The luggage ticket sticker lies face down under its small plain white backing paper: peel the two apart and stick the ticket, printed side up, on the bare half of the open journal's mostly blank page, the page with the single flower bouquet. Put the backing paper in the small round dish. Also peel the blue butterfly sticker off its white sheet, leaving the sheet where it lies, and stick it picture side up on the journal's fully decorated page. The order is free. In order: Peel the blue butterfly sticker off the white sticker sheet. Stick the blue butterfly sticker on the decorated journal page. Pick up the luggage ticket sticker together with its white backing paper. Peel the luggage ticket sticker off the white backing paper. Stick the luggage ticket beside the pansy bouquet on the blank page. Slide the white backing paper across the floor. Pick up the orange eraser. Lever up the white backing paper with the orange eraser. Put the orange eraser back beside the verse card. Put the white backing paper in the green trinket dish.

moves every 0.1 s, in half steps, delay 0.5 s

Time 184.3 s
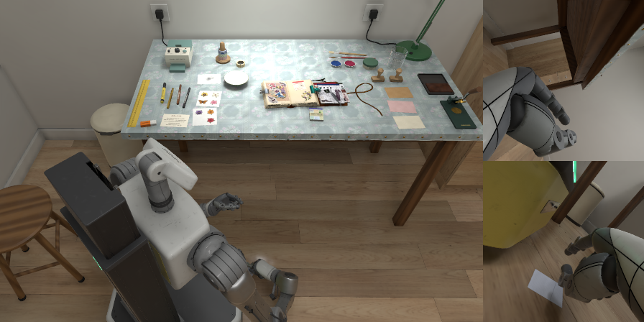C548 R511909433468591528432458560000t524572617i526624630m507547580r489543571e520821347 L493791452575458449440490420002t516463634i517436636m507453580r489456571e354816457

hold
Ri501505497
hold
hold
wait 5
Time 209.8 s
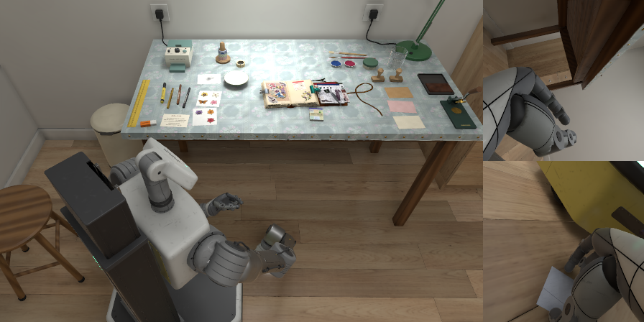C548 R516914440499600499422498438036t513514627i516588628m507547580r489544572e531807400 L493791452575457449440490420002t516463634i517436636m507453580r489456571e353816457

hold
R500508497
Ri500499500
Rt500498502
hold
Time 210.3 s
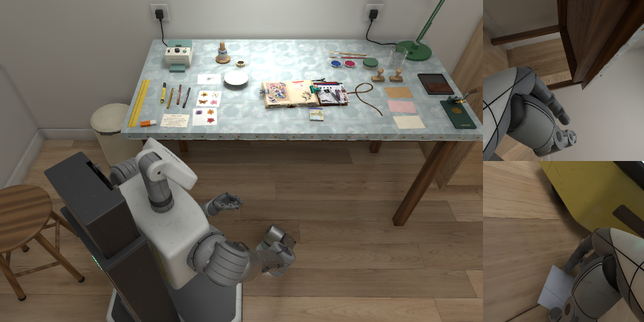C548 R516914440499600499422498438036t513515626i516588628m507547580r489544572e530807400 L492791452575457449440490420002t516463634i517436636m507453580r489456571e353816457

Rt501503498i500495497
Rt501504497i500494496
Ri500494496
Rt501504498i501496498
Rt501504499i501496499
Ri501495500
R499500499t500504500i500495500
Rt501505500i500496500
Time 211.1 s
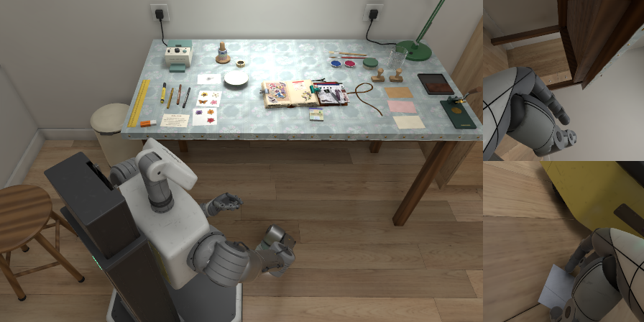C548 R516915441499600499422499438034t514515624i516584625m507547580r489544572e530807401 L493791452575457449440490420002t516463634i517436636m507453580r489456571e353816457

Rt500500501i500495500
hold
Rt500498500i501496500
Ri501495500
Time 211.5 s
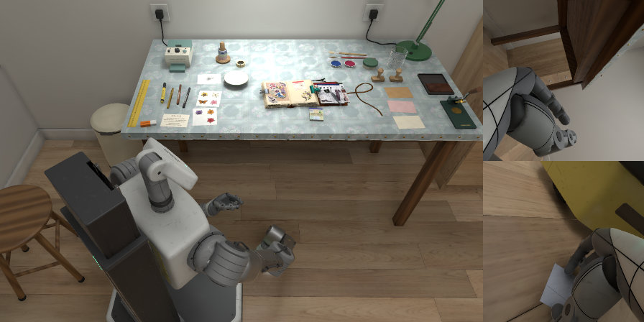C548 R516915440499600499422498438028t514518622i517578623m507547580r489544572e529807401 L493791452575457449440490420002t516463634i517436636m507453580r489456571e353816457

hold
Ri500496500
Ri500496500
Ri500496501
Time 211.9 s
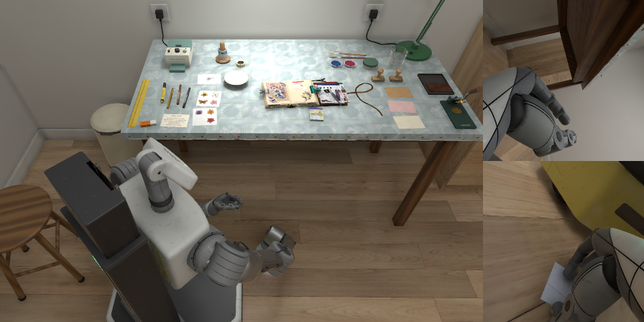C548 R516915440499600499422498438023t515520622i518573623m507547580r489544572e529807401 L493791452575457449440490420002t516463634i517436636m507453580r489456571e353816457

Ri500496501
Ri501495500
Ri501495500
Ri501495500
Ri500495500
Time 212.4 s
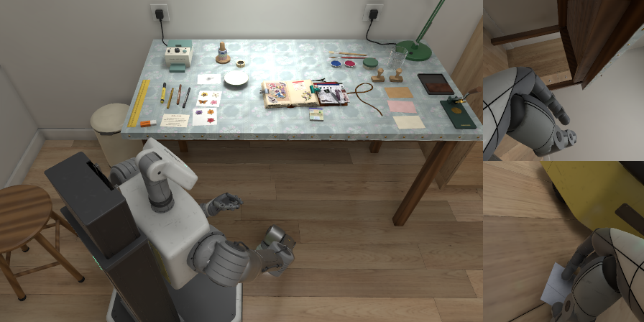C548 R516916440499600499422498438021t515520622i518568623m507547580r489544572e529807401 L493791452575457449440490420002t516463634i517436636m507453580r489456571e353816457

Ri500495500
Ri500495500
Rt500505500i500499499m500500499r500500499
Rt501507500i501498499m500500497r500500497
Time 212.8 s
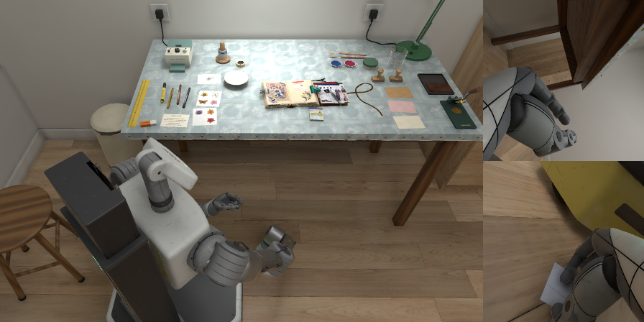C548 R516915440498600499422498438019t515519622i519562624m507547580r489544572e529807401 L493791452575457449440490420002t516463634i517436636m507453580r489456571e353816457

Rm500500496
Ri500498499r500500497
Rt500504500i500497500m500500497r500500497
Ri500498500m500500497r500500497
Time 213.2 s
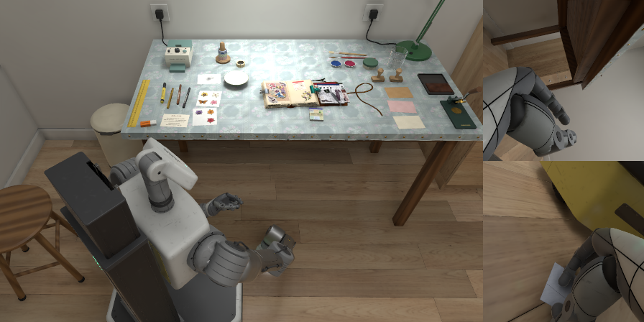C548 R516915440499600499422498438017t515519622i520557624m507547580r489544572e529807401 L493791452575457449440490420002t516463634i517436636m507453580r489456571e353816457

Rt500503500i500498500m500500497r500500497
Rt500504499i500498499m500500497r500501498
Rm500501498r500501498
Rt500503500
